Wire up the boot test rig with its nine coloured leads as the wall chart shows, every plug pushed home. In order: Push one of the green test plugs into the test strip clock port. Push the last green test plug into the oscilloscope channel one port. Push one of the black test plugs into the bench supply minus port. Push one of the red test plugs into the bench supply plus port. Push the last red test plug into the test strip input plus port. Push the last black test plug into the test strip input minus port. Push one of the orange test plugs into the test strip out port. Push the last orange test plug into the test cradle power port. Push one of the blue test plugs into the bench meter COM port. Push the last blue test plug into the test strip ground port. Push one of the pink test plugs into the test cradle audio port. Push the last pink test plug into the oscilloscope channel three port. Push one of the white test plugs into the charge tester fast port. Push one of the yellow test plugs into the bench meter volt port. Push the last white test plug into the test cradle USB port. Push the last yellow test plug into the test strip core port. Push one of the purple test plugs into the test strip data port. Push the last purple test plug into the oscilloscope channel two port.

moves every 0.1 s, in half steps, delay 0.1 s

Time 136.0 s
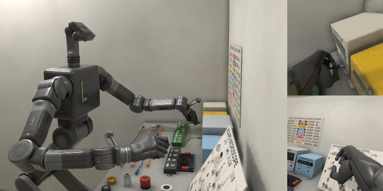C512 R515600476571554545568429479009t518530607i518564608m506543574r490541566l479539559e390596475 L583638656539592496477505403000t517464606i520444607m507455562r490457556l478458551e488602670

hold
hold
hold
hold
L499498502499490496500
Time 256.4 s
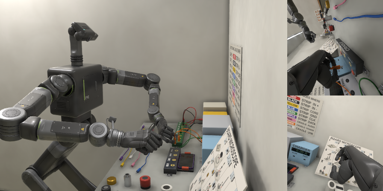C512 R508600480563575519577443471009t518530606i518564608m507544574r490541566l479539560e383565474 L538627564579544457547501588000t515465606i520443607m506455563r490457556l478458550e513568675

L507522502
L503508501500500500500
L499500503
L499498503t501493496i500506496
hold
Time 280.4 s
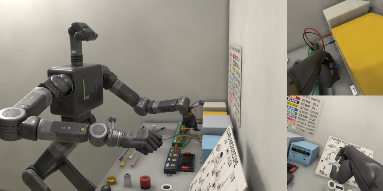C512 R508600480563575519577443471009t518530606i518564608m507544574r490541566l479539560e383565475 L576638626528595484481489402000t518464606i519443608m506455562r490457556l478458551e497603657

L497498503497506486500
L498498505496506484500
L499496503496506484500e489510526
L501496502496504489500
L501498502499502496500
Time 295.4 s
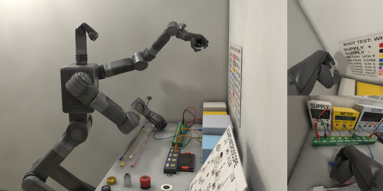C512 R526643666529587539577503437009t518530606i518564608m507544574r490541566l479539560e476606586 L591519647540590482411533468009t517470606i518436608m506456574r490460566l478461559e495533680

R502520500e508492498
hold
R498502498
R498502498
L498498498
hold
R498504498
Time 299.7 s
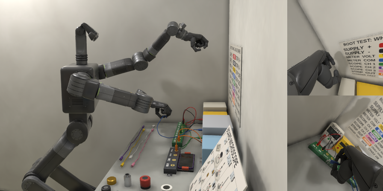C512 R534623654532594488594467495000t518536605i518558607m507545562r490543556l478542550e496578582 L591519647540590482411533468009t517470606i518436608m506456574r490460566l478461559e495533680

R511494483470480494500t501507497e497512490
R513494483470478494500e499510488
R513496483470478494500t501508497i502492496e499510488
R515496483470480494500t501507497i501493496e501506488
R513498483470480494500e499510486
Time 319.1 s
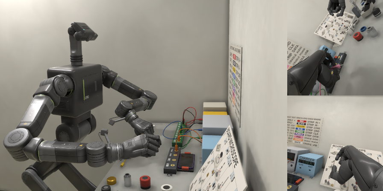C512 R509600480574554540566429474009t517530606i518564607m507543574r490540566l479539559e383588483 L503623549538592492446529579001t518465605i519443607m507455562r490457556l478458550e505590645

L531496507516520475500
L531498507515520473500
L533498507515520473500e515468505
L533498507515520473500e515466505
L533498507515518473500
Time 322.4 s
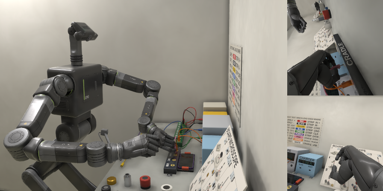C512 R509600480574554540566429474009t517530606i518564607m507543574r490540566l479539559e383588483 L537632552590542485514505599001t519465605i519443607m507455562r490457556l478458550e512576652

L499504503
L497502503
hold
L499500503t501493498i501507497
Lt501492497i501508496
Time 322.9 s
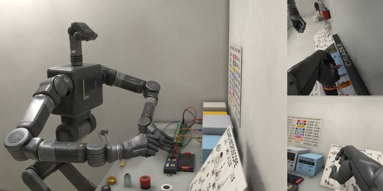C512 R509600480574554540566429474009t517530606i518564607m507543574r490540566l479539559e383588483 L536633552590542485514505599001t518465605i519443606m507455562r490457556l478458550e512577652

Lt502489495i502510494
L501504502t502488494i502512492
L501508504t502486493i502514491
L500512504t502485492i501515490
L500514506
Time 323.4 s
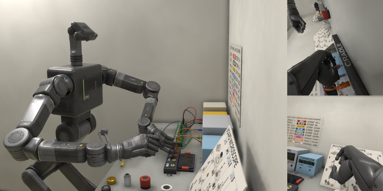C512 R509600480574554540566429474009t517530606i518564607m507543574r490540566l479539559e383588483 L536634552590542485514505599000t518464606i520443607m507455562r490457556l478458550e512577652

L501514504
L501516504
L500518504
L500518504
L500518506
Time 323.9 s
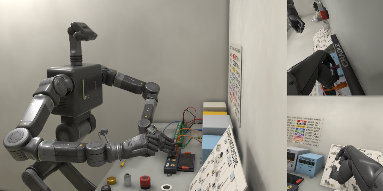C512 R508600480574554540566429474009t517530606i518564607m507543574r490540566l479539559e383588483 L537636552590541485514506599000t516464605i519443607m507455562r490457556l478458550e511579652

L498518507
L500512504
hold
hold
L499506503t505486494i503514491
L498500501t504490495i503511493
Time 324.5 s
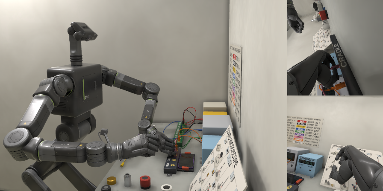C512 R509600480574554540566429474009t517530606i518564607m507543574r490540566l479539559e383588483 L537636552590542485514506599000t516464605i519443607m507455562r490457556l478458550e511579652

Lt501496499i501504498
L498502501t499500500i499500500
Lt498501500i496499499
Lt500502500i499498500
Lt500503501i499498500
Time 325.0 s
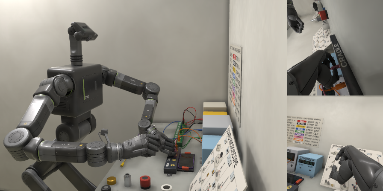C512 R509600480574554540566429474009t517530606i518564607m507543574r490540566l479539559e383588483 L537636552590542485514505599002t516465605i519441607m507455562r490457556l478458550e511579652

Lt500504500i499497499
Lt500504500
Lt500502500i499497500m500501503r500502502l500502502
Lt501501500m500502507r500501503l500501503
Li500498501m500502508r500502507l501502506
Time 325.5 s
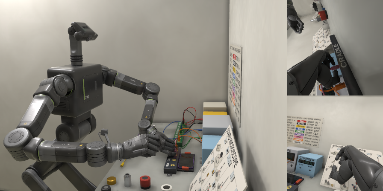C512 R509600480574554540566429474009t517530606i518564607m507543574r490540566l479539559e383588483 L537637552590542485514505599008t516470606i518437607m507456564r490458557l478459551e511579651

Lt501500501i500499501m500501507l501501503
Lm500499505l501502504
Lr500500502l501501503
Lm500499502r500500502
L495496504r500500502l500500502
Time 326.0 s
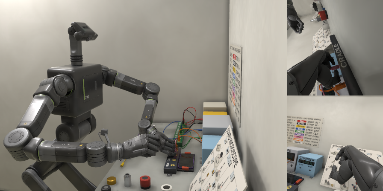C512 R509600480574554540566429474009t517530606i518564607m507543574r490540566l479539559e383588483 L537637552590542485514505599009t517470607i518436608m507456573r490460563l479461558e511579651

Rt500503499i500498499r500500499l500500499 L474490506r500500502
Rt500501500i500499500r500500501l501500500 L454478509l500500501e504492500
Rt500502500i500498500r500500499 L446450510498498501500e509478501
Rt500499501i500500501r500500501l500500501 L454424509497496503500e512468504
L483410506488488509500e512466508
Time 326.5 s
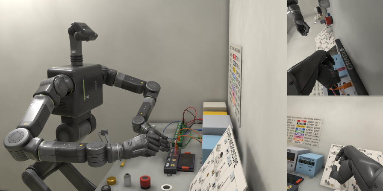C512 R509600480574554540566429474006t517532606i518563607m507543574r490540566l479539559e383588483 L528629553589542485513506599009t517470607i518436608m507456574r490460566l479461559e512577652

L511408506480480514500e511470511
L529412504477476518500e508474510
R500498506 L536420503477476518500e507480508
R504504526500500506500 L538426505474476516500e505484507
R507510553501498513500 L540428504474476516500e504484505
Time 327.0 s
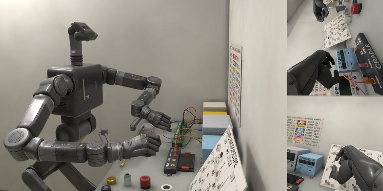C512 R509600481573555540566430474008t517531607i518563608m507543574r490540566l478539560e383588483 L532607554585553493493525597009t517470607i518436608m507456574r490460566l479461559e514570655

R513510579499498515500 L540428504474476516500e504482500
R515514589499498520500 L538432505477478518500
R515514584501498519500 L531440503480482514500
R512512570499498515500 L527448503483484511500
R509514567499498515500 L522456502485486510500
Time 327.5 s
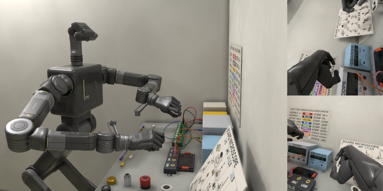C512 R513604501563565542577441475008t517531607i518563608m507543574r490540566l478539560e387577478 L542591555577564496470541586009t517470607i518436608m507456574r490460566l479461559e515565656

R510512571499500515500 L525452503483484511500
R511514579500500517500e554460490 L527446504482482513500e503482490
R513518589500498522500e562472495 L532442505482480513500e504478488
R517522599500496523500e577474500 L536436505478478515500e503478486
R519524604499496524500 L538432505477478518500e502480484
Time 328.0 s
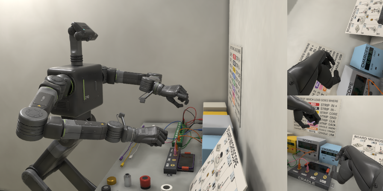C512 R516609522552574543586454476008t517531607i518563608m507543574r490540566l478539560e400566474 L550577555569572497451550572009t517470607i518436608m507456574r490460566l479461559e516562653

R518522609499498524500 L538426505476478516500e501476480
R516522609499498524500 L538430505476476516500e500476478
R518520609500498523500 L539428506474476516500e500474477
R521522610501498525500 L539428506475476518500e499472475
R520522608499498524500 L539430506475476518500e498470473
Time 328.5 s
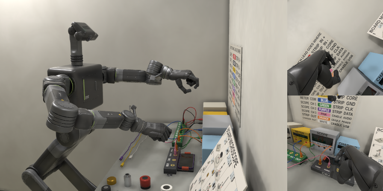C512 R520616550533583544594474478008t517531607i518563608m507543574r490540566l478539560e426562479 L560559556557582493429553546009t517470607i518436608m507456574r490460566l479461559e516555648

R519522611499496524500 L539428506474476516500
R520520608500498523500 L539428506476476516500
R518520609500498523500e591494576 L537428507476476516500
R516524608500498523500e586492585 L537430507476478516500
R504528599500498523500 L539430506474478516500
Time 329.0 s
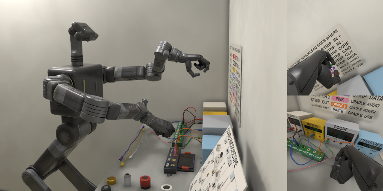C512 R525624579512589545598497480008t517531607i518563608m507543574r490540566l478539560e452561496 L571541557545588485414547517009t517470607i518436608m507456574r490460566l479461559e515546640

R471536575499498520500 L539430506476476516500
R442542544499498515500 L534434504478476515500
R428536508501500508500e486526491 L529440502480480514500
R430528486e475522473 L524448501483484511500
R442522482 L519458504486486508500
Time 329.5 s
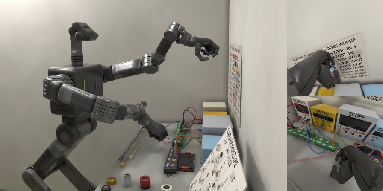C512 R514633592499589545598510481008t517531607i518563608m507543574r490540566l478539560e460565506 L580524558535590474406534490009t517470607i518436608m507456574r490460566l479461559e510533629

R460516485 L514472503490490506500
R480506493
hold
L499496503
R499498503
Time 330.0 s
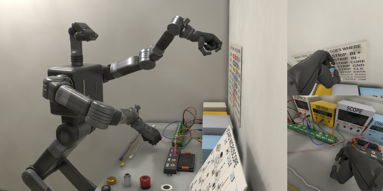C512 R507636589499589545598510481008t517531607i518563608m507543574r490540566l478539560e455569502 L583520558533590471406529483009t517470607i518436608m507456574r490460566l479461559e506526624

L496496501
hold
hold
R498498501
R496500500
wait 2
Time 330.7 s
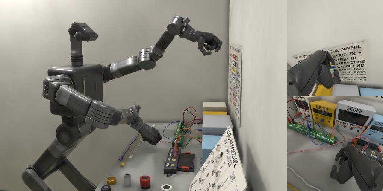C512 R506636589499589545598510481008t517531607i518563608m507543574r490540566l478539560e455569501 L583520558534590471406530483009t517470607i518436608m507456574r490460566l479461559e506526624

hold
B500500502
B500502511
B500506526
B500510542
B499512555
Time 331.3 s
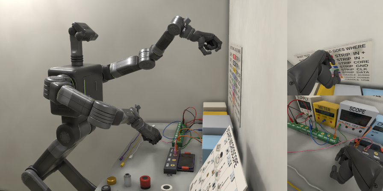C512 R507637593498589545598510485008t517531607i518563608m507543574r490540566l478539560e459569504 L585520564535590473407530480009t517470607i518436608m507456574r490460566l479461559e506526629

B499514563
B499515569
B499515569
L496498499 B499514566
B499512557
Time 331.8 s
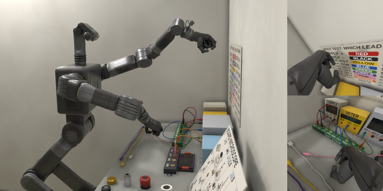C512 R510637625487589543599510508008t517531607i518563608m507543574r490540566l478539560e484569526 L592520615540590481414530458009t517470607i518436608m507456574r490460566l479461559e500526658

B499510544
B499507531
B500503515
hold
hold
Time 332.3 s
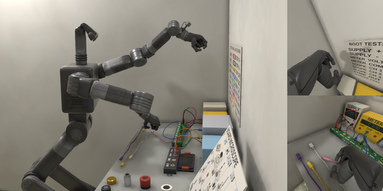C512 R507637644481589541597510522008t517531607i518563608m507543574r490540566l478539560e496569542 L590520647543590487421530446009t517470607i518436608m507456574r490460566l479461559e493526676

R500498498
hold
hold
R501506516
R504514530500500502500
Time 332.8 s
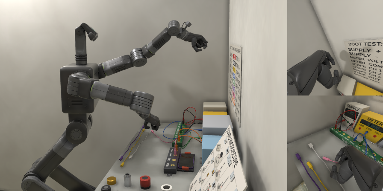C512 R508637643481589541597510522008t517531607i518563608m507543574r490540566l478539560e496569542 L591520646542590487421530446009t517470607i518436608m507456574r490460566l479461559e493526675

R506518538498500504500
R506518540498500504500
R504522536
R503528528500500502500e502514532
R501528514
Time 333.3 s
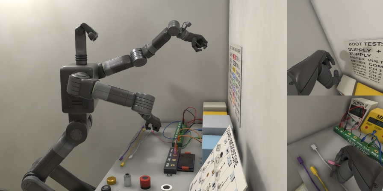C512 R509642653478589540597513522008t517531607i518563608m507543574r490540566l478539560e498573552 L591520646542590487421530446009t517470607i518436608m507456574r490460566l479461559e493526675

R502522504
R504512500500500494500
R510504503503500490500
R510502503503500486500
R508504500503500486500
